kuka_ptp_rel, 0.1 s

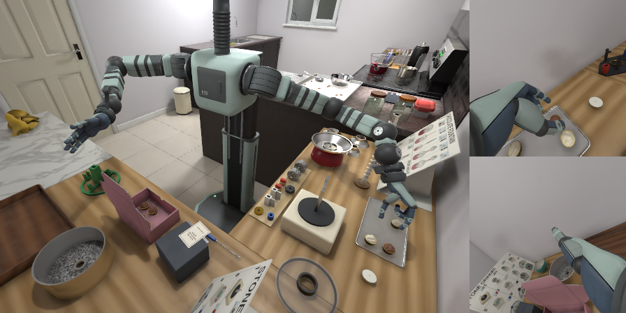R joints 90 60 74 115 -8 15 -3, 563 -85 317, 22 97 -11, 97 -23 -10, 24, tips 47 87 62, 22 119 83, 4 128 86, -15 121 82. L joints 120 135 75 82 47 10 -65, 200 735 126, 51 -11 -85, -21 -98 0, 26, tips 12 -13 104, 12 -67 106, 6 -36 62, -8 -34 55. Torso joints 777. Base. Camera 809 564 651, -68 -44 -58, -55 83 2

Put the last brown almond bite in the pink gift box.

R: PTP_REL {A1 0.06, A2 0.01, A3 0.02, A4 -0.01, A5 0.07, A6 -0.01, A7 0.06}
R: GRIP(24.0)
L: PTP_REL {A1 1.69, A2 -0.82, A3 -2.53, A4 -5.72, A5 -2.25, A6 -2.90, A7 -2.38}
L: GRIP(26.5)
